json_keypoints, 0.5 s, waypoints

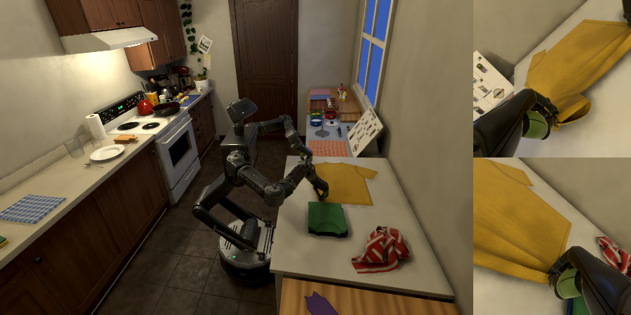R 495 -153 846, -10 0 -99, 99 -3 -10, 0, tips 13 48 120, 17 59 126, 3 56 125, -12 51 122, -28 53 109. L 413 156 870, -6 0 -100, -100 1 6, 0, tips 16 -51 119, 25 -58 126, 4 -51 123, -12 -50 122, -28 -52 109. Base. Camera 418 -1351 1795, -27 83 -49, 96 24 -11
{"right": {"points": [507.5, -153.8, 965.4, 485.2, -152.9, 847.1, 505.1, -153.5, 845.0], "thumb": [12.8, 47.6, 119.9], "index": [17.3, 58.8, 125.6], "middle": [2.7, 56.3, 125.3], "ring": [-12.2, 50.8, 121.8], "little": [-27.8, 53.3, 109.3]}, "left": {"points": [420.4, 155.4, 989.3, 402.8, 155.8, 870.2, 422.7, 155.7, 868.9], "thumb": [16.4, -51.1, 119.3], "index": [24.6, -57.9, 125.8], "middle": [3.8, -50.7, 122.8], "ring": [-12.2, -50.3, 121.7], "little": [-27.5, -52.3, 109.2]}, "base": [0.0, 0.0, 0.000]}

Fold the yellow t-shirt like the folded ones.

{"right": {"points": [526.7, -154.2, 974.9, 493.3, -152.9, 859.2, 512.9, -153.6, 855.2], "thumb": [19.3, 69.0, 108.2], "index": [20.1, 38.6, 116.7], "middle": [4.3, 46.4, 120.5], "ring": [-12.2, 51.2, 121.8], "little": [-27.7, 53.9, 109.3]}, "left": {"points": [458.1, 155.0, 1020.9, 433.1, 155.5, 903.1, 452.9, 155.4, 900.6], "thumb": [19.4, -70.2, 108.3], "index": [19.8, -37.4, 116.8], "middle": [4.5, -46.3, 120.9], "ring": [-12.2, -50.7, 121.7], "little": [-27.4, -52.7, 109.2]}, "base": [-0.1, -0.1, 0.000]}
